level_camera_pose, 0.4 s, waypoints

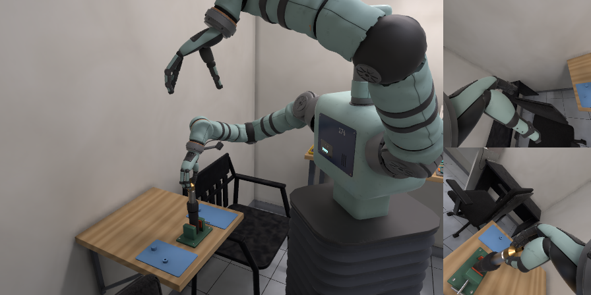R -123 506 945, 0 100 0, -53 0 -85, 17, tips 13 25 104, 20 55 105, 6 55 105. L -57 109 629, 0 100 0, 98 0 20, 81, tips 13 10 103, 18 -89 104, 3 -90 105. Base. Camera 722, -1 36 93, 100 3 0
R469626486500600500447500415017t500500500i500500500m500500500 L486527407500600500598500520081t500500500i500500500m500500500 B500500500

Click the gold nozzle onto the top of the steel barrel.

R469627486500600500447500415002t504533484i497481493m498484493
